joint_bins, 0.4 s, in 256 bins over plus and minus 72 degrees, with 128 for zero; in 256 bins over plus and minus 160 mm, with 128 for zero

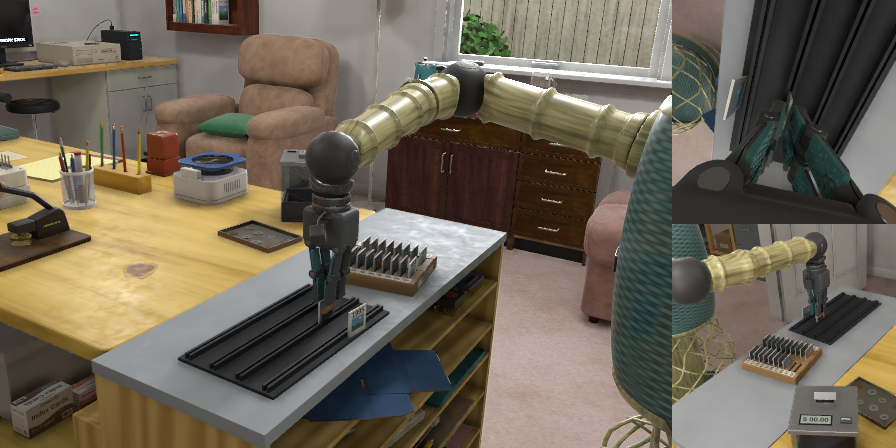R joints 101 12 81 102 99 82 3, 630 176 64, 0 0 -100, 100 -9 0, 10. Torso joints 483. Camera 123 1116 550, 44 -84 -32, -88 -48 3

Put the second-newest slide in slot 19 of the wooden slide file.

127 128 127 128 127 127 128 23 128
